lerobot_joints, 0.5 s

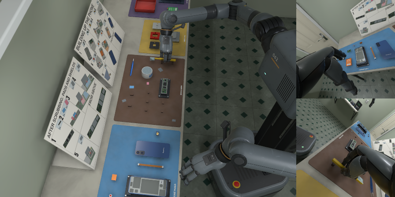R joints -10 69 10 96 104 -79 -76, 431 -481 862, 4 -2 -100, 33 94 -1, 6, tips 17 35 124, 24 58 125, 6 57 125, -14 42 56. L joints 101 92 -96 109 -96 54 -136, 561 239 1066, 0 0 -100, -100 0 0, 96, tips 17 13 122, 29 -106 123, 6 -107 125, -18 -107 121. Torso joints 651. Camera 841 580 2074, -16 -56 -82, -96 28 -1
{"right_j1.pos": -10.3, "right_j2.pos": 69.0, "right_j3.pos": 10.1, "right_j4.pos": 96.0, "right_j5.pos": 104.0, "right_j6.pos": -78.6, "right_j7.pos": -75.7, "right_grip.pos": 6, "right_thumb_x.pos": 16.8, "right_thumb_y.pos": 34.9, "right_thumb_z.pos": 123.6, "right_index_x.pos": 24.5, "right_index_y.pos": 57.8, "right_index_z.pos": 125.2, "right_middle_x.pos": 5.6, "right_middle_y.pos": 56.6, "right_middle_z.pos": 124.7, "right_ring_x.pos": -13.5, "right_ring_y.pos": 42.2, "right_ring_z.pos": 56.3, "left_j1.pos": 101.1, "left_j2.pos": 91.8, "left_j3.pos": -96.0, "left_j4.pos": 109.5, "left_j5.pos": -96.3, "left_j6.pos": 54.5, "left_j7.pos": -136.2, "left_grip.pos": 100, "left_thumb_x.pos": 16.9, "left_thumb_y.pos": 12.6, "left_thumb_z.pos": 122.0, "left_index_x.pos": 29.1, "left_index_y.pos": -106.0, "left_index_z.pos": 123.5, "left_middle_x.pos": 5.6, "left_middle_y.pos": -106.9, "left_middle_z.pos": 124.6, "left_ring_x.pos": -18.0, "left_ring_y.pos": -107.0, "left_ring_z.pos": 121.0, "t1.pos": 651.2}

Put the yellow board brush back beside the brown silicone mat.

{"right_j1.pos": -9.4, "right_j2.pos": 68.4, "right_j3.pos": 8.5, "right_j4.pos": 95.0, "right_j5.pos": 103.2, "right_j6.pos": -78.6, "right_j7.pos": -76.6, "right_grip.pos": 9, "right_thumb_x.pos": 16.7, "right_thumb_y.pos": 33.5, "right_thumb_z.pos": 123.8, "right_index_x.pos": 24.5, "right_index_y.pos": 58.9, "right_index_z.pos": 125.2, "right_middle_x.pos": 5.6, "right_middle_y.pos": 57.6, "right_middle_z.pos": 124.7, "right_ring_x.pos": -13.4, "right_ring_y.pos": 42.2, "right_ring_z.pos": 56.2, "left_j1.pos": 101.1, "left_j2.pos": 91.7, "left_j3.pos": -96.0, "left_j4.pos": 109.4, "left_j5.pos": -96.3, "left_j6.pos": 54.5, "left_j7.pos": -136.2, "left_grip.pos": 100, "left_thumb_x.pos": 16.9, "left_thumb_y.pos": 12.6, "left_thumb_z.pos": 122.0, "left_index_x.pos": 29.1, "left_index_y.pos": -106.0, "left_index_z.pos": 123.5, "left_middle_x.pos": 5.6, "left_middle_y.pos": -106.9, "left_middle_z.pos": 124.6, "left_ring_x.pos": -18.0, "left_ring_y.pos": -107.0, "left_ring_z.pos": 121.0, "t1.pos": 651.1}
